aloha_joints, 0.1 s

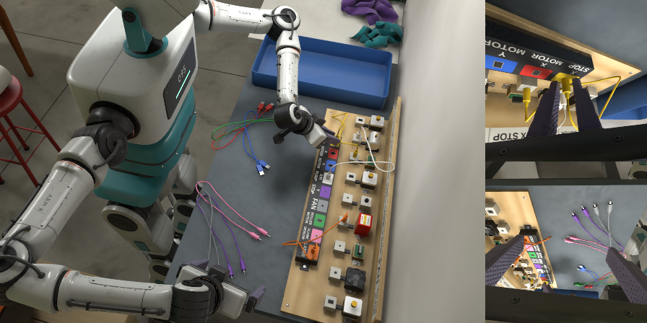R joints 28 99 -31 105 130 -74 -75, 373 -374 208, 11 55 -83, -98 19 0, 128. L joints 76 28 -103 103 34 -97 121, 540 211 62, 55 45 -71, -63 77 0, 21. Torso joints 400. Base. Camera 485 -726 1124, -15 58 -80, 97 26 1
[1.326, 0.497, -1.795, 1.799, 0.591, -1.698, 2.106, 0.16, 0.483, 1.726, -0.541, 1.832, 2.262, -1.294, -1.305, 1.00, 0.400, 0.000, 0.000, 0.000]

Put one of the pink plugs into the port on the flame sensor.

[1.376, 0.534, -1.744, 1.894, 0.652, -1.736, 2.052, 0.16, 0.473, 1.546, -0.417, 1.882, 2.029, -1.440, -1.196, 0.69, 0.400, 0.000, 0.000, 0.000]
